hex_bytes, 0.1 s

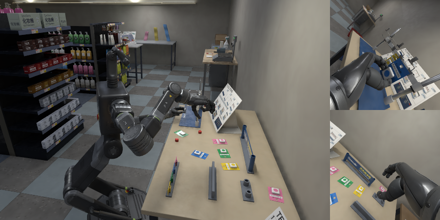R 210 475 1049, 42 90 7, 90 -43 12, 53, tips 15 13 125, 24 81 126, 7 81 125, -10 40 66, -21 39 59. L 157 725 1657, 98 -7 -18, -18 0 -98, 35, tips 15 -21 124, 23 -71 126, 7 -71 125, -10 -42 56, -22 -41 51. Base. Camera 827, 0 40 92, 100 -1 0

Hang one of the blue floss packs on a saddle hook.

8008008008008008007258008008008008008008008008008008008008008008007F2808841800800800CA7800800800800800800800800800800800800800800800800800800
